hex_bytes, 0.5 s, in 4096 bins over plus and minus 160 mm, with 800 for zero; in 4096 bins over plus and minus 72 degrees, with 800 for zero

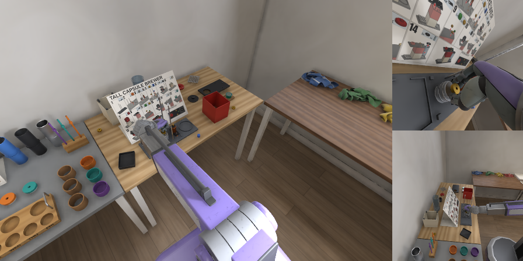R -188 818 705, 28 96 10, 16 -15 98, 20, tips 14 29 122, 24 64 123, 6 65 122, -8 30 73, -17 31 64. Base. Camera 894, 0 75 66, 100 0 0

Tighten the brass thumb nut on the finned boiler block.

8158167FE98A72ED83F1A8188107F67F880E80780181680A8047EB7BC7F67EF7CD800800800
